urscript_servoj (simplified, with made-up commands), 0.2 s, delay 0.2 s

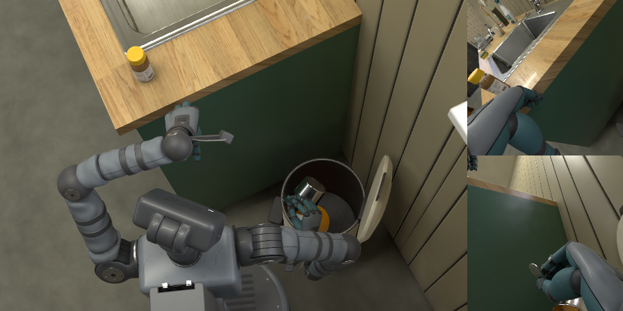R joints 3 53 -94 76 -100 -110 -163, 268 -266 529, 88 45 -13, 37 -50 78, 0, tips 16 40 124, 21 52 125, 3 49 124, -12 45 120, -28 49 109. L joints 152 9 -87 85 114 -99 78, 320 -52 1005, 0 0 -100, -100 0 0, 96, tips 15 12 123, 21 -106 124, 4 -106 125, -13 -107 122, -28 -104 102. Torso joints 444. Camera -308 -238 2508, 35 6 -93, -9 -99 -10
right: servoj([0.0462, 0.9336, -1.6397, 1.3272, -1.7450, -1.9171, -2.8463])
right: rq_move(255)
right: set_thumb([0.016, 0.040, 0.124])
right: set_index([0.021, 0.052, 0.125])
right: set_middle([0.003, 0.049, 0.124])
right: set_ring([-0.012, 0.045, 0.120])
right: set_little([-0.028, 0.049, 0.109])
left: servoj([2.6449, 0.1551, -1.5112, 1.4783, 1.9854, -1.7271, 1.3692])
left: rq_move(0)
left: set_thumb([0.015, 0.012, 0.123])
left: set_index([0.021, -0.106, 0.124])
left: set_middle([0.004, -0.106, 0.125])
left: set_ring([-0.013, -0.107, 0.122])
left: set_little([-0.028, -0.104, 0.102])
set_torso([0.444])

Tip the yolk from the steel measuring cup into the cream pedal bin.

right: servoj([0.0463, 0.9337, -1.6397, 1.3268, -1.7459, -1.9176, -2.8478])
right: rq_move(254)
right: set_thumb([0.014, 0.074, 0.105])
right: set_index([0.019, 0.028, 0.113])
right: set_middle([0.005, 0.037, 0.117])
right: set_ring([-0.011, 0.043, 0.119])
